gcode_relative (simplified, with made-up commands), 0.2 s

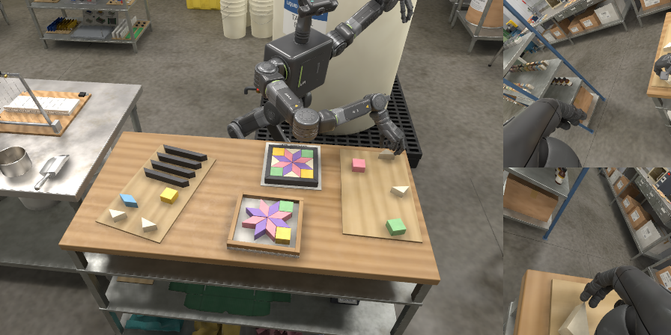R 546 7 56, 0 0 -100, 98 19 0, 47, tips 15 16 124, 24 78 126, 7 78 126, -10 40 66, -21 39 59. L 266 291 451, 0 0 -100, -100 0 0, 96, tips 15 12 123, 21 -106 124, 4 -106 125, -13 -107 122, -28 -104 102. Base. Camera 1071 -1228 1100, -54 48 -69, 67 74 -1

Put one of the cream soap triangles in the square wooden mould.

T1 G91 G1 X0.2 Y0.1 Z-9.4 A0.0 B0.0 C0.0 S46.8
